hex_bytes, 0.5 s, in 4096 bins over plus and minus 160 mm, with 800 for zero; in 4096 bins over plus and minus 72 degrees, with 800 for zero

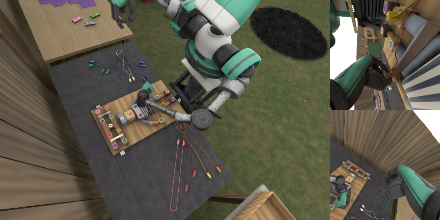R -109 415 593, 0 100 0, -84 0 -55, 8, tips 22 31 125, 21 63 125, 5 45 116, -9 32 67, -20 34 61. L -39 884 604, -46 70 54, -76 0 -65, 8, tips 22 -32 124, 21 -63 126, 4 -45 116, -9 -33 67, -20 -34 60. Base. Camera 928, 11 88 46, 99 -12 0

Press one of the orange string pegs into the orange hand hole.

800800800800800800E9A80080080080080080080080080080080080080080080080D800822800800800DD480080080080080080082980B7FD800800800800800800800800800
